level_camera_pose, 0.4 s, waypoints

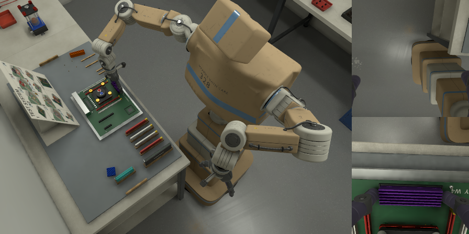R -337 1339 907, 1 100 -1, 60 -1 -80, 79, tips 0 -48 146, 0 48 146. L 141 1028 290, 0 100 0, -68 0 73, 126, tips 0 75 146, 0 -74 147. Base. Camera 1388, 0 88 47, 100 0 0
R416835477501600499560499420079t500500500i500500500 L535757323500600500432500573126t500500500i500500500 B500500500

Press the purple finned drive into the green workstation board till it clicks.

R416835477501600499560499420089t500495500i500506500
